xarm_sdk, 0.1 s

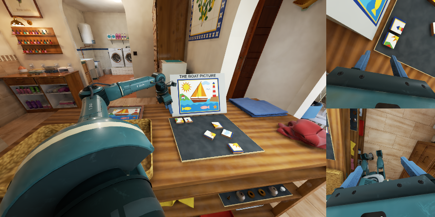R 357 -214 398, 0 0 -100, 0 -100 0, 110. L 432 552 98, 32 -6 -95, -22 -98 -1, 58. Base. Head 57 30. Camera 79 76 443, 47 73 -50, 84 -55 0
right.set_servo_cartesian([357.1, -214.5, 398.3, 180.0, -0.1, 0.0])
right.set_gripper_position(850)
left.set_servo_cartesian([432.1, 551.6, 97.6, -179.5, -18.9, -12.7])
left.set_gripper_position(449)
base.move(0.0, 0.0, 0.0)
head.move(57.0, 30.0)

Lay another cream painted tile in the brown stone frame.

left.set_servo_cartesian([470.8, 519.9, 79.6, -179.7, -19.4, -21.2])
base.move(0.1, 0.0, 0.0)
